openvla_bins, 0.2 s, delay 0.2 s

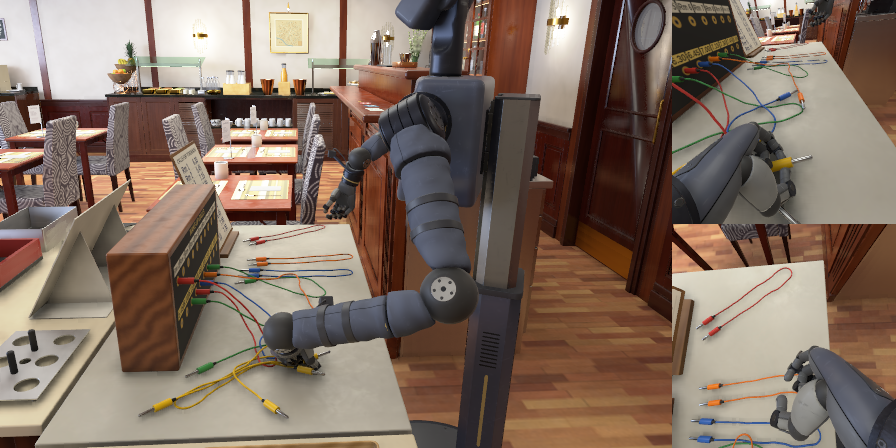R -35 -25 1672, -61 76 -24, 17 42 89, 11, tips 17 28 106, 17 66 108, 7 43 74, -10 40 66, -21 39 59. L -51 307 1117, 44 75 50, 47 28 -83, 1, tips 18 -34 106, 19 -55 108, 6 -45 63, -9 -41 57, -21 -40 53. Camera 635, 1 -95 -31

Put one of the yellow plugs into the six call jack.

128 128 128 128 128 128 31 128 128 128 128 128 128 128 128 128 128 128 128 128 128 128 128 116 124 128 124 126 0 128 128 128 128 128 128 128 128 128 128 128 128 128 128 128
